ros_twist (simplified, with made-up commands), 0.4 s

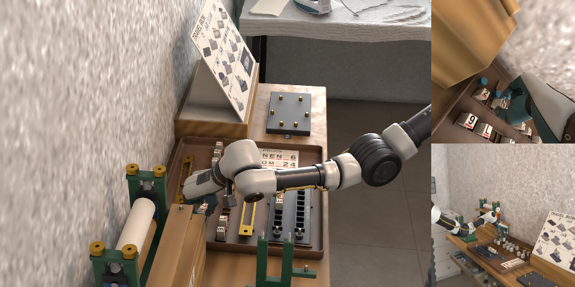R 650 -391 914, -14 -23 -96, 85 -52 0, 5, tips 15 32 124, 16 60 125, 7 44 66, -10 41 59, -21 40 53. Base. Camera 1086 721 1874, -33 -77 -54, -92 40 -1

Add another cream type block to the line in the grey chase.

twist: {linear: {x: -0.091, y: 0.023, z: 0.071}, angular: {x: 0.00, y: 0.00, z: 0.00}}
gripper: {position: 0.000}
thumb: {thumb_x: 0.000, thumb_y: 0.000, thumb_z: 0.000}
index: {index_x: 0.000, index_y: 0.000, index_z: 0.000}
middle: {middle_x: 0.000, middle_y: 0.003, middle_z: -0.008}
ring: {ring_x: 0.000, ring_y: 0.002, ring_z: -0.004}
little: {little_x: -0.001, little_y: 0.002, little_z: -0.003}
cmd_vel: {linear: {x: 0.000, y: 0.000}, angular: {z: 0.000}}
